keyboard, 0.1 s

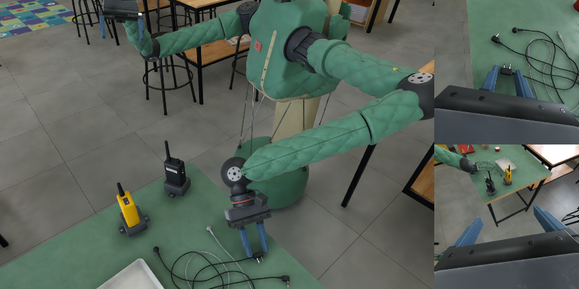R -319 379 977, 13 60 -79, -93 -19 -30, 110. L 101 722 391, 24 66 -71, -95 0 -32, 35. Camera 741, 0 67 75, 100 1 0

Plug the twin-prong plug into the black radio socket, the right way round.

L> x35
